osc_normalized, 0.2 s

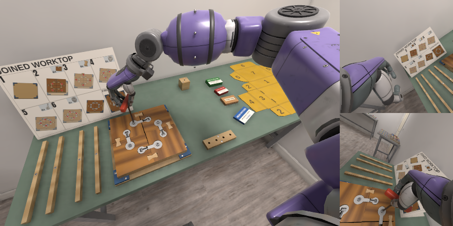R 506 -3 178, -2 6 -100, 37 93 5, 13, tips 15 31 125, 21 60 126, 5 59 125, -12 57 120. L 397 401 408, 0 0 -100, -100 0 0, 12, tips 18 -28 106, 18 -66 108, 6 -43 74, -10 -40 65. Base. Head -22 49. Camera 140 -29 504, 61 -24 -76, -37 -93 0

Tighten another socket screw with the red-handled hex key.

[0.002, 0.001, -0.032, 0.000, 0.000, 0.000, 0.99, 0.010, -0.001, 0.001, 0.000, 0.000, 0.000, 0.000, 0.000, 0.000, 0.000, 0.000, 0.000, 0.000, 0.000, 0.000, 0.000, 0.000, 0.000, 0.74, 0.000, 0.000, 0.000, 0.000, 0.000, 0.000, 0.000, 0.000, 0.000, 0.000, 0.000, 0.000, 0.000, 0.000, 0.000, 0.000, 0.000]
